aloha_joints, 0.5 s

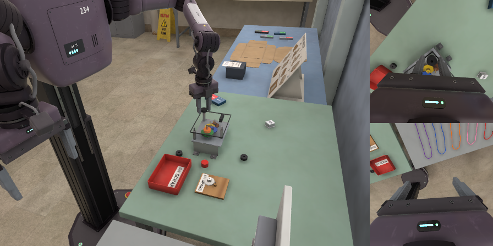R joints -17 127 18 114 -72 31 131, 417 -358 360, 0 0 -100, 0 -100 0, 110. L joints 81 71 -106 112 -68 -12 98, 382 320 111, 0 0 -100, 53 85 0, 34. Torso joints 866. Base. Camera 845 -512 711, -46 68 -58, 85 53 -5
[1.417, 1.231, -1.854, 1.954, -1.189, -0.204, 1.705, 0.31, -0.290, 2.225, 0.322, 1.995, -1.251, 0.546, 2.288, 1.00, 0.866, 0.000, 0.000, 0.000]

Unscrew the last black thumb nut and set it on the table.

[1.509, 1.228, -1.954, 1.967, -1.163, -0.188, 0.546, 0.31, -0.285, 2.227, 0.323, 1.993, -1.256, 0.551, 2.286, 1.00, 0.863, 0.000, 0.000, 0.000]
